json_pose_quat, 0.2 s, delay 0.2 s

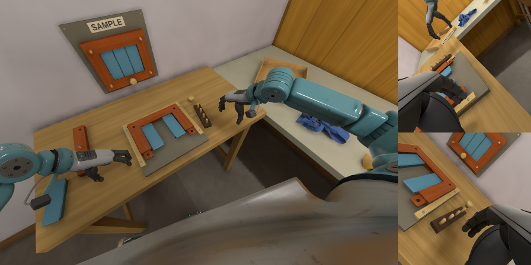R 442 -267 973, 1 0 -100, 94 35 1, 75, tips 15 2 124, 21 91 125, 4 92 125. L 371 187 938, 1 -1 -100, -31 95 -1, 78, tips 15 0 124, 21 -93 125, 4 -94 125. Base. Camera 119 -23 1403, 54 -19 -82, -33 -94 0
{"right": {"position": [0.442, -0.267, 0.973], "rotation": [0.001, 0.572, 0.820, 0.004], "gripper": 0.075, "thumb": [0.015, 0.002, 0.124], "index": [0.021, 0.091, 0.125], "middle": [0.004, 0.092, 0.125]}, "left": {"position": [0.371, 0.187, 0.938], "rotation": [0.002, -0.157, 0.988, -0.003], "gripper": 0.078, "thumb": [0.015, 0.000, 0.124], "index": [0.021, -0.093, 0.125], "middle": [0.004, -0.094, 0.125]}, "base": [0.000, 0.000, 0.000]}

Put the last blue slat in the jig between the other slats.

{"right": {"rotation": [0.001, 0.572, 0.820, 0.003], "index": [0.021, 0.092, 0.125], "middle": [0.004, 0.093, 0.125]}, "left": {"position": [0.349, 0.286, 0.937], "rotation": [-0.001, -0.094, 0.996, -0.002], "gripper": 0.079, "thumb": [0.015, 0.000, 0.125]}}
